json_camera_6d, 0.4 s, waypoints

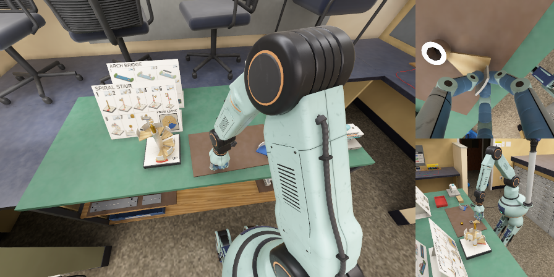R 52 136 746, 0 58 81, 18 80 -57, 5, tips 0 -10 147, 8 5 147, -9 6 147. Base. Camera 726, 0 -58 -81
{"arm": {"position": [0.052, 0.136, 0.746], "rotation": [0.984, -0.141, 0.105, 0.176, 0.802, -0.571], "gripper": 0.005, "thumb": [0.000, -0.010, 0.147], "index": [0.008, 0.005, 0.147], "middle": [-0.009, 0.006, 0.147]}, "base": [0.000, 0.000, 0.000]}

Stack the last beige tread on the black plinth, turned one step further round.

{"arm": {"position": [0.052, 0.128, 0.734], "rotation": [0.984, -0.141, 0.105, 0.176, 0.801, -0.572], "gripper": 0.015, "thumb": [0.000, 0.013, 0.133], "index": [-0.018, -0.011, 0.125], "middle": [0.017, -0.010, 0.126]}, "base": [0.000, 0.000, 0.000]}
